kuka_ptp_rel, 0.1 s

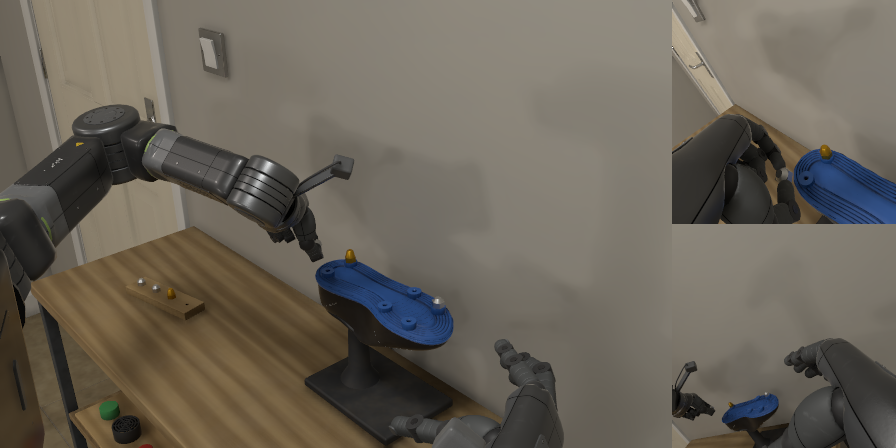R joints 38 38 -15 108 -77 53 -146, 462 -99 356, -21 95 -22, 93 27 25, 96, tips 15 -12 123, 21 106 124, 4 106 125, -13 107 122, -28 104 102. L joints 107 64 -101 122 53 -115 140, 442 395 257, 34 15 -93, -4 -98 -17, 4, tips 17 -34 106, 18 -60 108, 6 -45 63, -10 -43 56, -22 -42 51. Torso joints 303. Base. Camera 246 -622 785, 20 88 -43, 97 -24 -6

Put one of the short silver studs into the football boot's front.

R: PTP_REL {A1 -0.05, A2 -0.01, A3 -0.01, A4 -0.01, A5 0.00, A6 -0.01, A7 -0.04}
L: PTP_REL {A1 0.47, A2 -5.03, A3 0.02, A4 -5.86, A5 5.05, A6 -0.24, A7 -0.34}
L: GRIP(0.0)
